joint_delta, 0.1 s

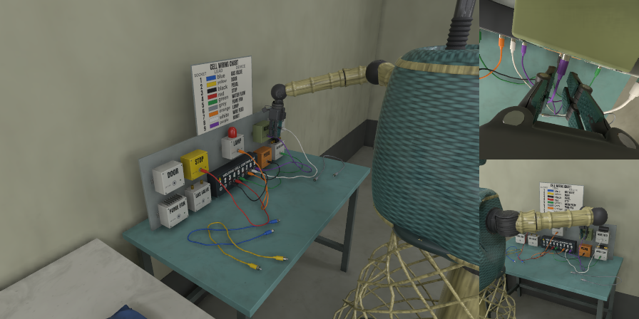R joints 94 56 75 89 -91 -73 32, 831 -412 225, 10 1 -99, 1 -100 0, 23. Torso joints 753. Base. Camera -26 971 775, 58 -71 -40, -79 -61 -3

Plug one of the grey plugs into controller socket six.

R523518495530503482510505 B500500500
